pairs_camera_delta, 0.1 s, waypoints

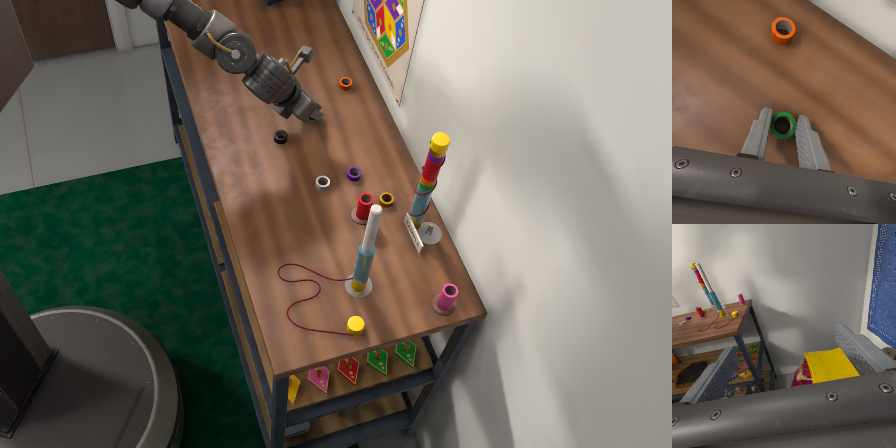R -392 437 936, 93 -13 33, 30 81 -51, 110. L -52 -247 1577, 38 13 92, 65 67 -36, 28. Base. Camera 1218, 8 -53 -84

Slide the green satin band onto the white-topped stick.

R: position x=+0 y=+1 z=+0 | L: position x=+1 y=-4 z=-15 rotation rx=-0.1 ry=+0.3 rz=+0.4 grip=-1 | base forward=+0 left=+0 turn_left=+0.0
